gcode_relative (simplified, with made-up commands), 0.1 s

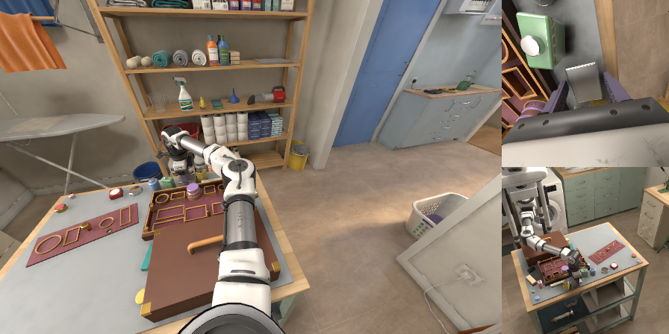R 894 120 35, -1 1 -100, 100 -4 -1, 66. Base. Camera 253 -22 569, 76 -20 -62, -26 -97 0

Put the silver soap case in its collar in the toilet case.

G91 G1 X0.0 Y0.0 Z0.0 A0.0 B0.0 C0.0 S37.9
